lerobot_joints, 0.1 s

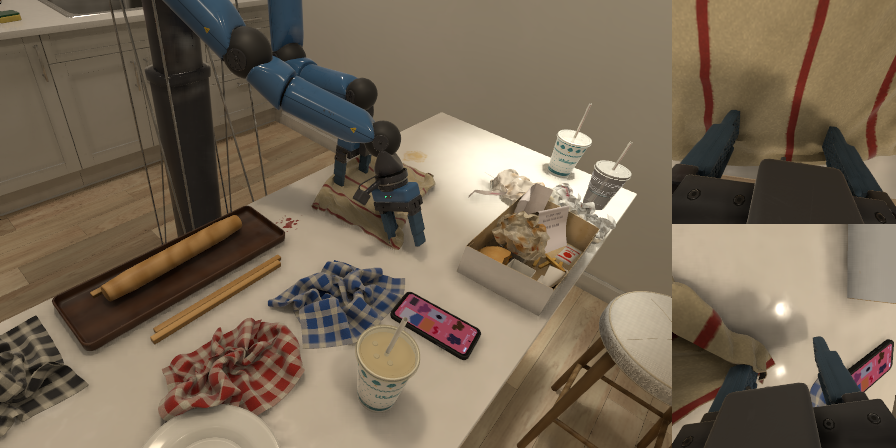R joints -25 44 31 -15 -50 -57, 706 28 951, 48 0 -88, 88 -1 48, 61. L joints -10 1 99 0 -99 10, 439 154 933, 1 0 -100, 0 -100 0, 90. Torso joints 838. Base. Camera 1043 -650 1560, -49 61 -63, 73 67 9
{"right_j1.pos": -25.1, "right_j2.pos": 43.9, "right_j3.pos": 30.9, "right_j4.pos": -15.5, "right_j5.pos": -49.8, "right_j6.pos": -57.1, "right_grip.pos": 64, "left_j1.pos": -9.7, "left_j2.pos": 1.0, "left_j3.pos": 98.6, "left_j4.pos": 0.0, "left_j5.pos": -99.1, "left_j6.pos": 9.7, "left_grip.pos": 96, "t1.pos": 837.7, "forward.pos": 0.0, "left.pos": 0.0, "turn_left.pos": 0.0}

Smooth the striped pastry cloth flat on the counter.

{"right_j1.pos": -24.7, "right_j2.pos": 47.7, "right_j3.pos": 23.0, "right_j4.pos": -16.9, "right_j5.pos": -44.7, "right_j6.pos": -55.5, "right_grip.pos": 64, "left_j1.pos": -9.7, "left_j2.pos": 0.3, "left_j3.pos": 98.6, "left_j4.pos": 0.4, "left_j5.pos": -98.7, "left_j6.pos": 9.6, "left_grip.pos": 96, "t1.pos": 837.3, "forward.pos": 0.0, "left.pos": 0.2, "turn_left.pos": 0.0}
